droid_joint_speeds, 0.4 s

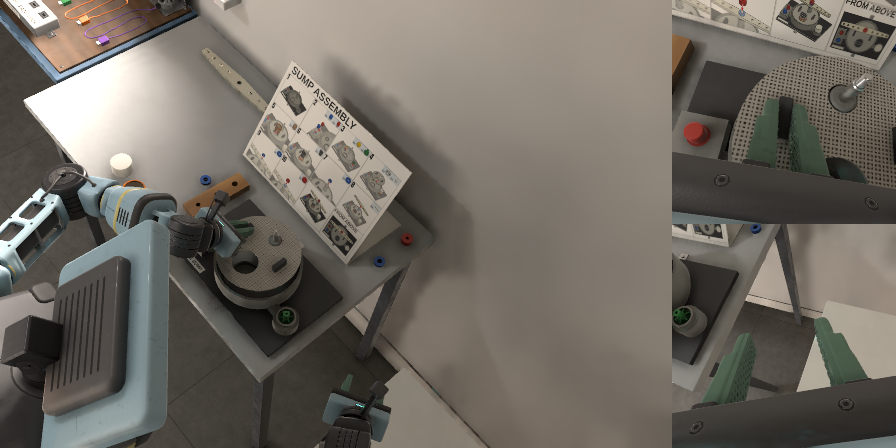R joints 109 76 -61 116 -95 58 12, 562 -325 1037, 67 37 -64, 49 -87 1, 52. L joints 107 32 -71 110 -144 90 69, 627 127 971, 76 2 -65, 2 -100 0, 11. Torso joints 356. Base. Camera 143 -494 2271, 43 33 -84, 74 -66 12

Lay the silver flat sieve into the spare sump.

[0.00, 0.00, 0.00, 0.00, 0.00, 0.00, 0.00, 0.53, -0.01, 0.02, -0.07, 0.01, -0.02, -0.05, 0.05, 1.00, 0.000, 0.000, 0.000, 0.000]
